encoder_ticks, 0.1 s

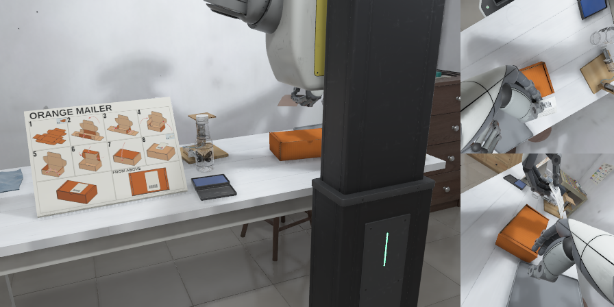R joints 84 73 -137 95 2 32 56, 524 -348 887, -5 1 -100, 17 99 1, 31, tips 15 27 134, 25 74 136, 6 75 136, -11 75 132. L joints 96 1 -101 104 68 -86 -46, 503 -147 974, 88 19 -43, 44 -6 89, 0, tips 18 -45 131, 22 -56 132, 7 -58 134, -11 -71 131. Torso joints 798. Base. Camera -796 560 1263, 89 -31 -32, -34 -94 -3
3000,2876,494,3129,2068,2408,2683,31,15,27,134,25,74,136,6,75,136,-11,75,132,3145,2064,900,3236,2819,1070,1523,0,18,-45,131,22,-56,132,7,-58,134,-11,-71,131,798,0,0,2048

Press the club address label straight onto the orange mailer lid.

2999,2875,495,3129,2068,2407,2683,31,14,27,135,25,74,136,6,74,136,-11,75,132,3085,1979,909,3136,2773,1039,1491,0,23,-70,119,21,-42,125,6,-52,132,-11,-71,131,799,0,0,2048
